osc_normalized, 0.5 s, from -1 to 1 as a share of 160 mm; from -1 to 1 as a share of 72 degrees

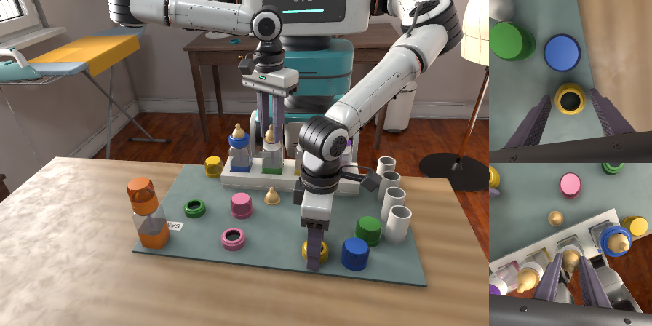R 334 -58 154, 0 0 -100, -53 -85 0, 29. L 571 63 25, 0 0 -100, 100 -8 0, 70. Base. Camera 1050 57 558, -80 -21 -56, -21 98 -7

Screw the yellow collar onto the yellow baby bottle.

[0.000, 0.000, 0.006, 0.000, 0.000, 0.000, 0.35, 0.001, 0.001, -0.006, 0.000, 0.000, 0.000, 0.80, 0.000, 0.000, 0.000]
